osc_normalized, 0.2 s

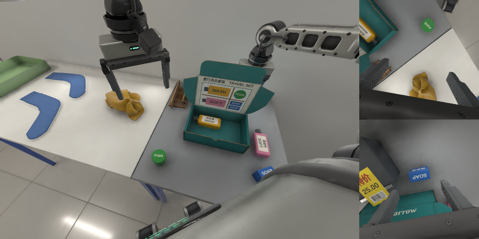R 419 -453 928, 0 1 -100, -60 -80 0, 80. L 401 -51 1068, 0 0 -100, 0 100 0, 110. Base. Head -23 50. Camera 111 -30 1275, 59 -25 -77, -38 -92 0

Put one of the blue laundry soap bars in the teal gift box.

[0.009, -0.011, -0.201, 0.000, 0.000, 0.000, -0.45, 0.000, 0.000, 0.000, 0.000, 0.000, 0.000, -1.00, 0.000, 0.000, 0.000, 0.000, 0.000]
